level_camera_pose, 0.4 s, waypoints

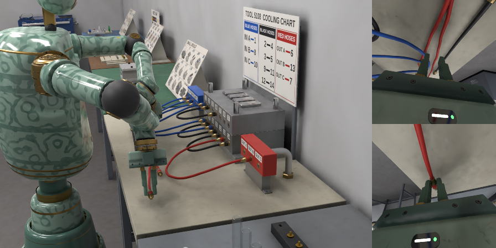R -128 617 1225, 7 90 -42, 99 0 16, 14. L -176 595 1716, -10 91 41, -97 0 -23, 23. Base. Camera 656, -1 32 95, 100 4 0
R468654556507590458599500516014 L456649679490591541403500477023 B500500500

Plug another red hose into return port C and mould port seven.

R473654536509590458598501522000 L457649676
